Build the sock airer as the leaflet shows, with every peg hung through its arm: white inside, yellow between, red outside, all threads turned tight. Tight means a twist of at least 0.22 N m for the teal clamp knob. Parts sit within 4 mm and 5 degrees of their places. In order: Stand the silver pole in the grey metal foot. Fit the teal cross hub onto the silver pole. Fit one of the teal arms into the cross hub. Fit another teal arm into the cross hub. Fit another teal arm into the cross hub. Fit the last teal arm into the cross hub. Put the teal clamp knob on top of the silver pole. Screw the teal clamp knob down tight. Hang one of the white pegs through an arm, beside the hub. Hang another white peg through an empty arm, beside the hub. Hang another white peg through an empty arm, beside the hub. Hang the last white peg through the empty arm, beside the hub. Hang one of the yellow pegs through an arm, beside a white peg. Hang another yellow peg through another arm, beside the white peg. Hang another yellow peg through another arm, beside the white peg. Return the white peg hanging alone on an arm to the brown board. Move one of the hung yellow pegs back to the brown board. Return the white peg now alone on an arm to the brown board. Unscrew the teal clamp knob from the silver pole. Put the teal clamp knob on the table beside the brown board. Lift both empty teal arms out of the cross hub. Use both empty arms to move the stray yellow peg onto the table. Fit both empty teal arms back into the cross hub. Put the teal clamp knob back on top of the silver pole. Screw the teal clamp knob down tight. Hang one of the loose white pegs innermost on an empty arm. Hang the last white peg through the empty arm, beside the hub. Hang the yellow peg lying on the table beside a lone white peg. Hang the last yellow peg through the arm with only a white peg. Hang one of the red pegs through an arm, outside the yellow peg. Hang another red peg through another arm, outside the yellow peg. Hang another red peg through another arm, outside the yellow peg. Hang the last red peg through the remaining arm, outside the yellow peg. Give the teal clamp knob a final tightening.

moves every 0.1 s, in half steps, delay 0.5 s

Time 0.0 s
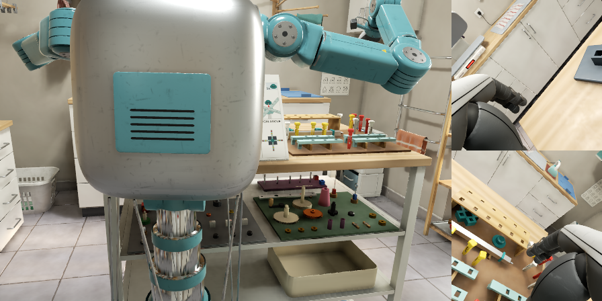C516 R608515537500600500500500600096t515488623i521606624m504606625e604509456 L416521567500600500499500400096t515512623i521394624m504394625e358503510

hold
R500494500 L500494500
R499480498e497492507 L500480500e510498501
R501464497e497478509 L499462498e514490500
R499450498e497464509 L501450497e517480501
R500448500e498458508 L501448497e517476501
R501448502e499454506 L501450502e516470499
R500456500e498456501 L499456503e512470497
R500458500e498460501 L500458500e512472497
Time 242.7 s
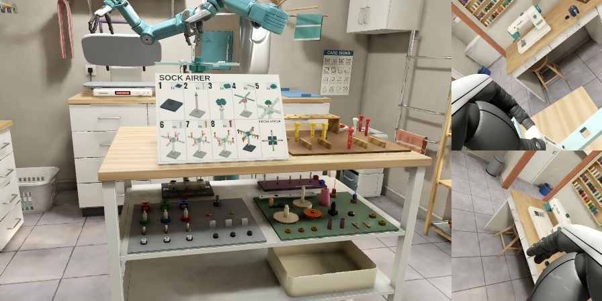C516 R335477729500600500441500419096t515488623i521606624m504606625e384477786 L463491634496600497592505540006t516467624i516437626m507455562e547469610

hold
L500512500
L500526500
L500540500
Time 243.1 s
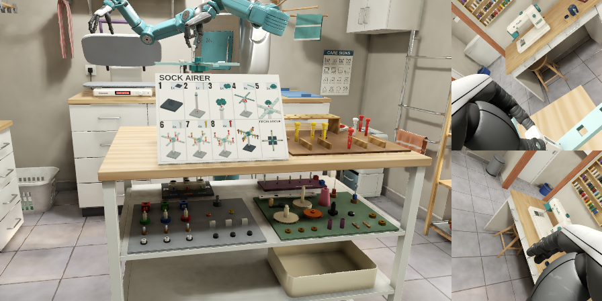C516 R335477729500600500441500419096t515488623i521606624m504606625e384477786 L463493634496600497592505540006t516467624i516437626m507455562e548470610

L499548498
L499546498498502501500
L500540500
L500530500
L500520500
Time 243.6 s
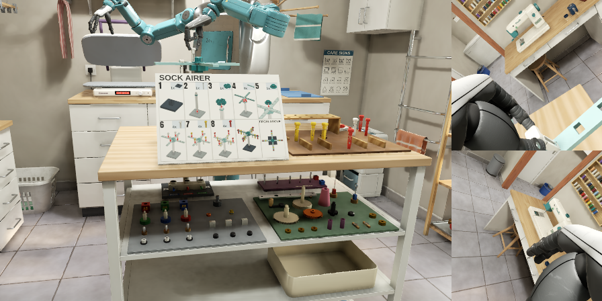C516 R335477729500600500441500419096t515488623i521606624m504606625e384477786 L463497634496600497591505540006t516467624i516437626m507455562e548472610

L500508500
L500502500
hold
hold
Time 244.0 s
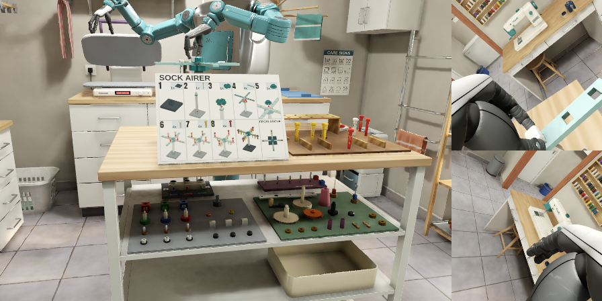C516 R335477729500600500441500419096t515488623i521606624m504606625e384477786 L463506634496600497592505539006t516467624i516437626m507455562e551477612

Lt501495499i501506499
Lt501500500i500501500
Lt500501500i500499500
Lt500502500i500498500
Lt500502500i500498500
Lt500503500i500497500
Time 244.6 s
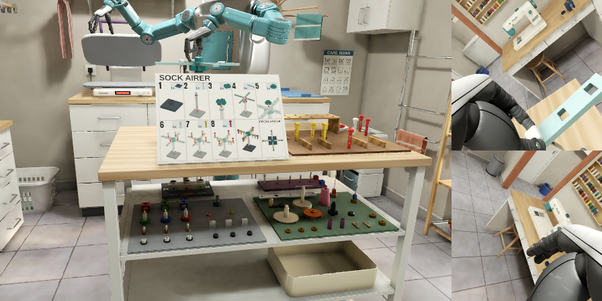C516 R335477729500600500441500419096t515488623i521606624m504606625e384477786 L463508634496600497592505539006t516467624i516437626m507455562e551478612

Lt500507500i500495500m500501504
Li500497500m500502507
Lm500501508
Lt499502500m499501507
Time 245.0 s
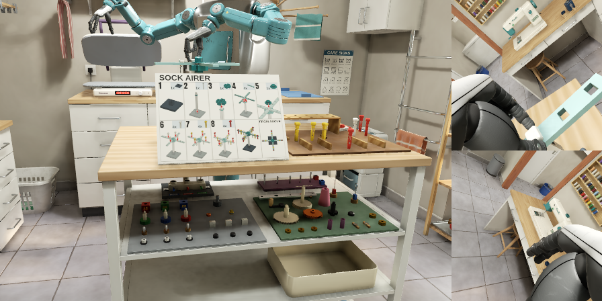C516 R335477729500600500441500419096t515488623i521606624m504606625e384477786 L463508634496600497592505539009t516469625i516435626m507455562e551478612

Lm499500505
Lm500500502
Lm500500502
hold
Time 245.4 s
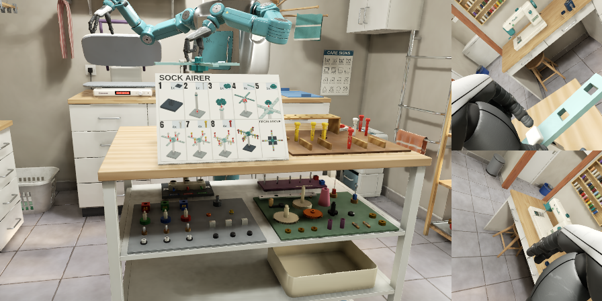C516 R335477729500600500441500419096t515488623i521606624m504606625e384477786 L463508634496600497592505539017t516475625i516430626m507456567e551478612

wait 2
L500484500
L502466496e496474493
L510452479
L520448455500498500500
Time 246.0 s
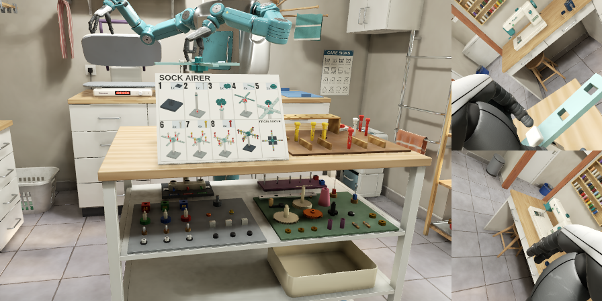C516 R335477729500600500441500419096t515488623i521606624m504606625e384477786 L463508634496600497592505539017t515476625i516430626m506457574e551478612

L533462423502496499500
L542480397500496500500
L552492388499494498500
L559496391499492498500
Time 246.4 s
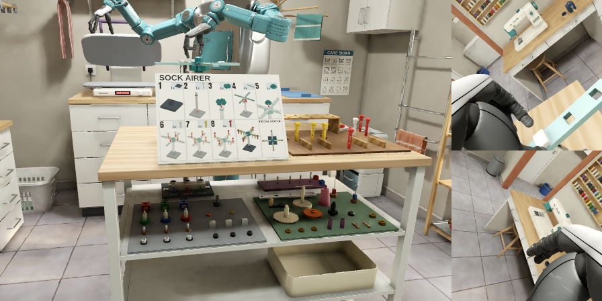C516 R335477729500600500441500419096t515488623i521606624m504606625e384477786 L463503633496600496592505539017t515476625i516430626m506457574e551476612

L571502402499490498500
L584512413497486499500
L597522433497482499500
L609530454498480497500
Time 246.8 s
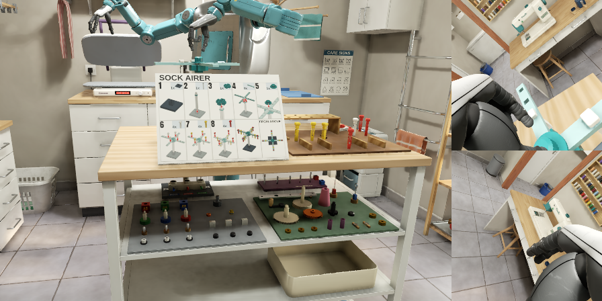C516 R335477729500600500441500419096t515488623i521606624m504606625e384477786 L471496616496600496591505541017t515476625i516430626m506457574e561470612

L614534476498478497500
L615540493498476497500
L615544503497476495500
L613544506497476495500
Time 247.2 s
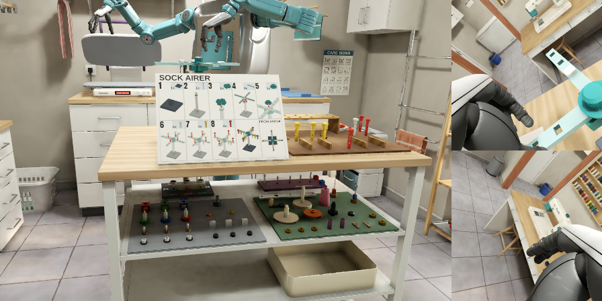C516 R335477729500600500441500419096t515488623i521606624m504606625e384477786 L487497596497600495587505549017t515476625i516430626m506457574e578467616

L614544508498476497500
L615546507498474497500e552444578
L615546507499474496500
L614544508499476496500
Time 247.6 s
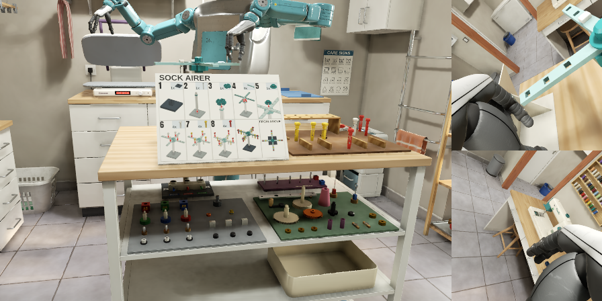C516 R335477729500600500441500419096t515488623i521606624m504606625e384477786 L511505591500600493578504563017t515476625i516430626m506457574e598461628

L615544507499476496500
L615544507499476496500
L615546507499476496500
L615546507499476496500
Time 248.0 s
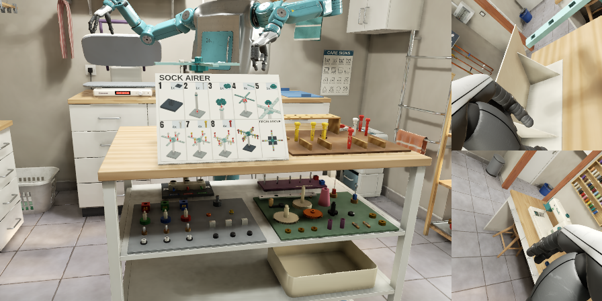C516 R335477729500600500441500419096t515488623i521606624m504606625e384477786 L535515593504600491565504576017t515476625i516430626m506457574e611448644

L614544505499474496500
L615544507499474496500
L615544507499476496500
L615544507498476494500
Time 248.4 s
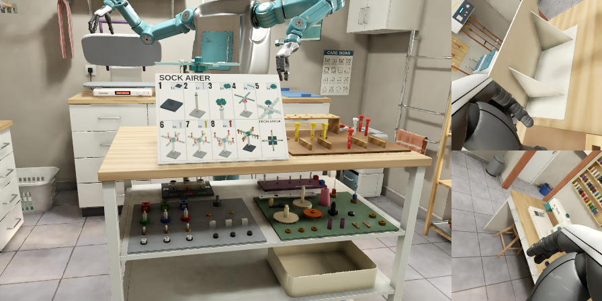C516 R335477729500600500441500419096t515488623i521606624m504606625e384477786 L560524594508599492551502586017t515476625i516430626m506457574e616440657

L614544505500476493500
L614546505501476494500
L614546505499476496500
L613544506499476496500
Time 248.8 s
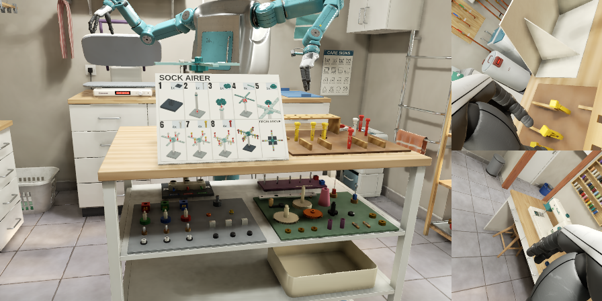C516 R335477729500600500441500419096t515488623i521606624m504606625e384477786 L584534596512599494535502594017t515476625i516430626m506457574e619439666

L605540506501476494500
L593534505502480496500
L574528503501484497500
L560524503501488497500
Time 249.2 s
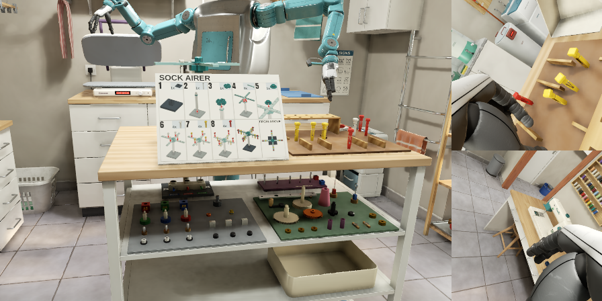C516 R335477729500600500441500419096t515488623i521606624m504606625e384477786 L609543597517599496518501598017t515476625i516430626m506457574e621443671

L543516503501490497500
L527510501
L512504499499496498500
hold
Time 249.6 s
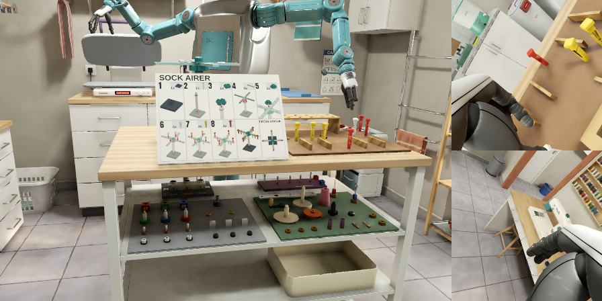C516 R335477729500600500441500419096t515488623i521606624m504606625e384477786 L630551599519598500503500600017t515476625i516430626m506457574e622449671

L500500500500500500500
hold
hold
L490510499500506500500
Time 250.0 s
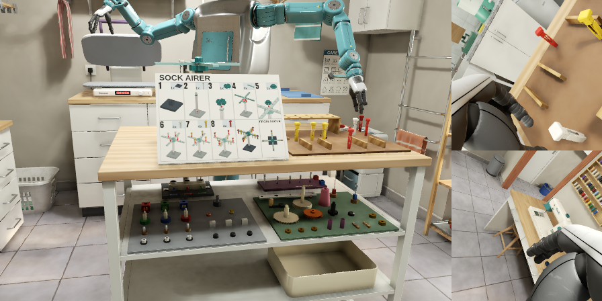C516 R335477729500600500441500419096t515488623i521606624m504606625e384477786 L638554599520598501497500600017t515476625i516430626m506457574e622453670

L481520496500512500500
L481528493500510500500
L488534496500506500500
L494530499500504500500
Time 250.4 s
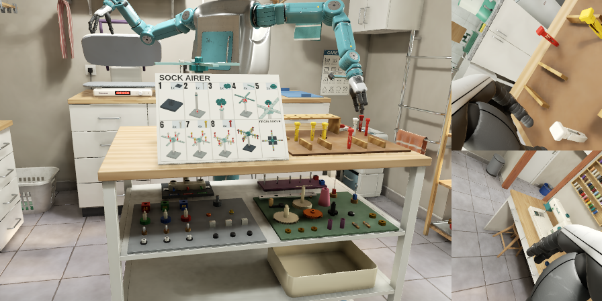C516 R335477729500600500441500419096t515488623i521606624m504606625e384477786 L638554599521598501496500600017t515476625i516430626m506457574e622453670

L497522499
L500510500
hold
hold
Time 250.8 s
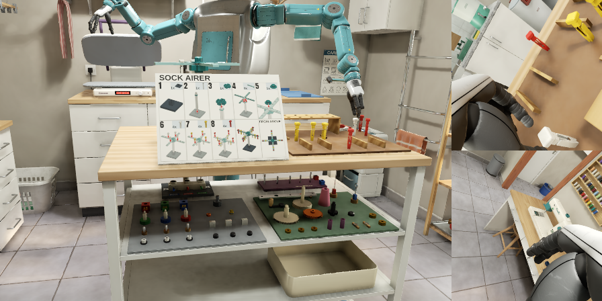C516 R335477729500600500441500419096t515488623i521606624m504606625e384477786 L635559598521598500502500600017t515476625i516430626m506457574e622457669

Lt500493500i499507500
hold
Li500507499
Lt500494499i501508499
